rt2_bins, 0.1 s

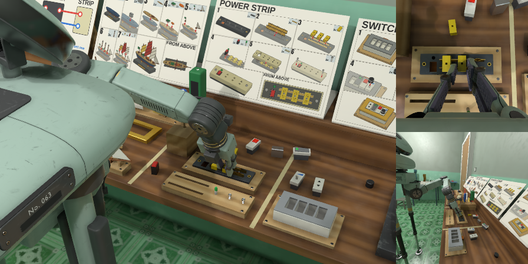R 637 -160 47, 46 -2 -89, -4 -100 0, 22. Base. Camera -268 -514 795, 75 36 -55, 43 -90 -1

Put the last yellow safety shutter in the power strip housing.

0 125 128 133 128 128 128 187 128 128 128
